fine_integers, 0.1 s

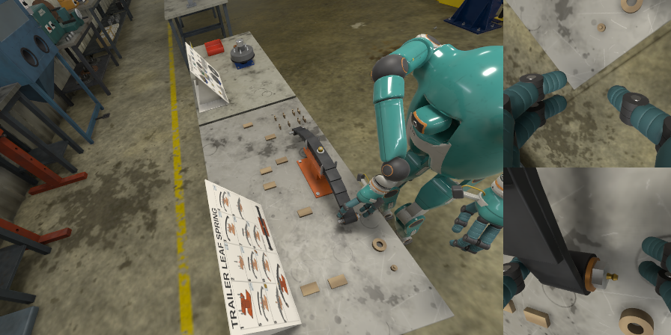R 506 159 62, 39 0 -92, -92 2 -39, 93, tips 0 -56 145, 12 54 147, -12 53 147. L 388 372 254, 28 13 -95, -64 -71 -28, 35, tips 0 27 146, 12 -25 147, -12 -25 147. Base. Camera 840 476 864, -4 -64 -77, -95 26 -17
50573,15900,6183,-19841,20153,-4081,9259,0,-5598,14548,1151,5394,14663,-1152,5350,14700,38757,37189,25392,-26977,10653,-3200,3484,0,2658,14580,1151,-2526,14702,-1152,-2548,14654,0,0,0

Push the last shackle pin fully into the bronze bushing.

50290,15888,6182,-19847,20152,-4076,9222,0,-5475,14541,1152,5392,14654,-1151,5351,14710,38749,37189,25390,-26977,10654,-3202,3506,0,2594,14576,1151,-2454,14698,-1152,-2502,14646,23,7,0
